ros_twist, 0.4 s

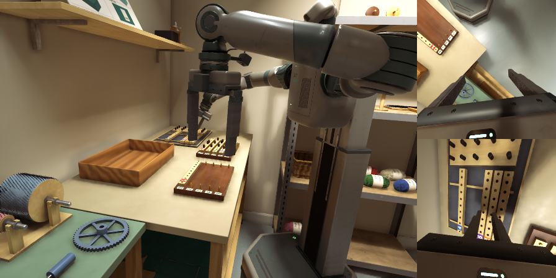R 531 -571 846, 38 -17 -91, -84 35 -41, 31. L 603 458 1066, 0 0 -100, -50 87 0, 128. Base. Camera 708 1022 1229, -17 -95 -26, -99 16 5

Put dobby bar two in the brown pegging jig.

right_twist: {linear: {x: 0.001, y: 0.002, z: -0.032}, angular: {x: -0.07, y: -0.17, z: -0.01}}
right_gripper: {position: 0.031}
left_twist: {linear: {x: 0.000, y: 0.000, z: 0.000}, angular: {x: 0.00, y: 0.00, z: 0.00}}
left_gripper: {position: 0.128}
cmd_vel: {linear: {x: 0.000, y: 0.000}, angular: {z: 0.000}}
